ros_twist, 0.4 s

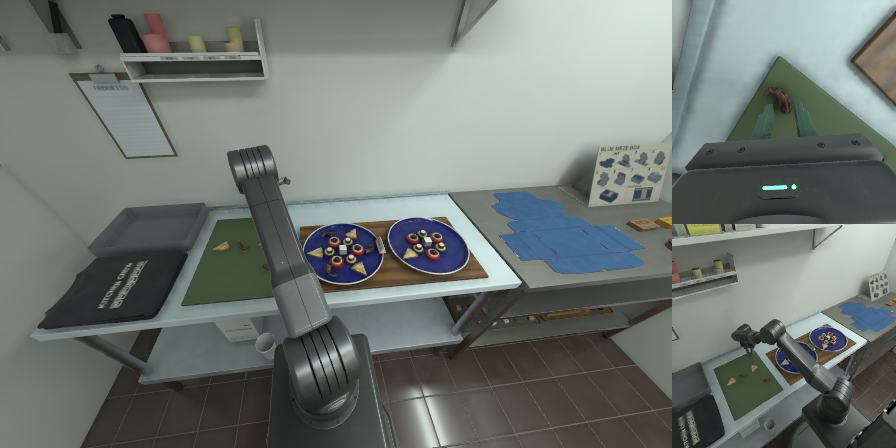R 742 172 54, 0 0 -100, -77 -64 1, 29. Base. Head -7 42. Camera -83 -8 718, 74 -9 -67, -12 -99 0

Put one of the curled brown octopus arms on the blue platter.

twist: {linear: {x: 0.000, y: 0.001, z: -0.013}, angular: {x: 0.00, y: 0.00, z: 0.00}}
gripper: {position: 0.029}
cmd_vel: {linear: {x: 0.000, y: 0.000}, angular: {z: 0.000}}
head: {pan: 0.00, tilt: 0.00}
